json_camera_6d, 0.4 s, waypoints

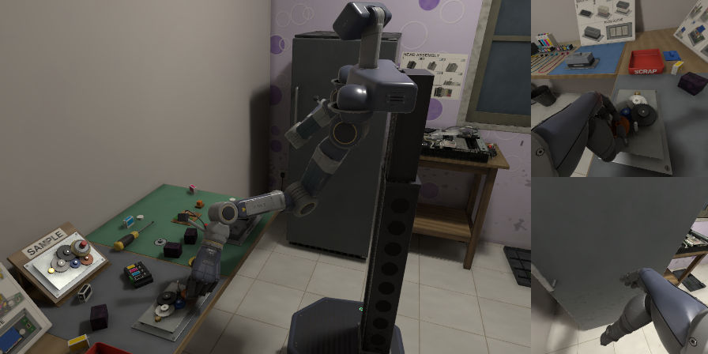R 318 -262 2084, -33 60 73, 79 -24 56, 96, tips 15 -12 123, 21 106 124, 4 106 125, -13 107 122, -28 104 102. L -211 316 1017, -44 84 31, -12 -40 91, 2, tips 18 -34 106, 18 -59 108, 6 -44 67, -10 -41 61, -21 -40 55. Base. Camera 733, 1 -92 -40
{"right": {"position": [0.318, -0.262, 2.084], "rotation": [-0.514, -0.761, 0.395, 0.791, -0.242, 0.562], "gripper": 0.096, "thumb": [0.015, -0.012, 0.123], "index": [0.021, 0.106, 0.124], "middle": [0.004, 0.106, 0.125], "ring": [-0.013, 0.107, 0.122], "little": [-0.028, 0.104, 0.102]}, "left": {"position": [-0.211, 0.316, 1.017], "rotation": [-0.888, -0.364, -0.281, -0.125, -0.398, 0.909], "gripper": 0.002, "thumb": [0.018, -0.034, 0.106], "index": [0.018, -0.059, 0.108], "middle": [0.006, -0.044, 0.067], "ring": [-0.010, -0.041, 0.061], "little": [-0.021, -0.040, 0.055]}, "base": [0.000, 0.000, 0.000]}

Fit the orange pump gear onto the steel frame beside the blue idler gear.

{"right": {"position": [0.318, -0.262, 2.084], "rotation": [-0.514, -0.762, 0.395, 0.791, -0.242, 0.562], "gripper": 0.096, "thumb": [0.015, -0.012, 0.123], "index": [0.021, 0.106, 0.124], "middle": [0.004, 0.106, 0.125], "ring": [-0.013, 0.107, 0.122], "little": [-0.028, 0.104, 0.102]}, "left": {"position": [-0.211, 0.326, 1.021], "rotation": [-0.888, -0.363, -0.281, -0.124, -0.399, 0.909], "gripper": 0.000, "thumb": [0.019, -0.037, 0.105], "index": [0.019, -0.056, 0.106], "middle": [0.006, -0.044, 0.067], "ring": [-0.010, -0.041, 0.060], "little": [-0.021, -0.040, 0.055]}, "base": [0.000, 0.000, 0.000]}
